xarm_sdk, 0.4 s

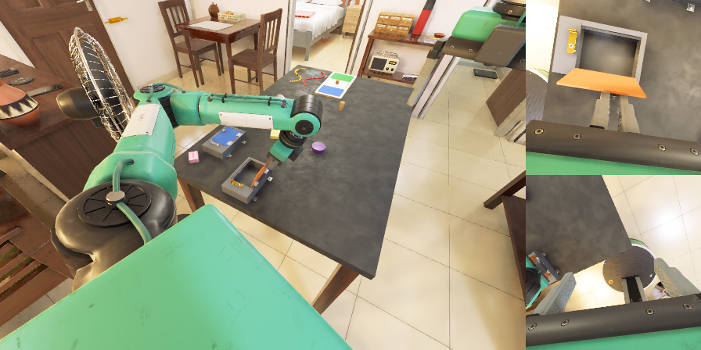R 530 71 381, 0 0 -100, 0 -100 0, 110. L 456 383 101, -9 38 -92, 96 27 1, 11. Camera 109 60 552, 47 50 -73, 73 -69 0
right.set_servo_cartesian([530.0, 70.8, 381.2, 179.9, 0.1, 0.0])
right.set_gripper_position(850)
left.set_servo_cartesian([456.5, 382.7, 101.2, 179.2, -23.0, 105.8])
left.set_gripper_position(86)

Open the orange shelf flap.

right.set_servo_cartesian([530.2, 70.6, 381.7, 180.0, 0.1, 0.0])
left.set_servo_cartesian([457.6, 382.1, 101.0, 179.4, -22.8, 105.8])
left.set_gripper_position(263)
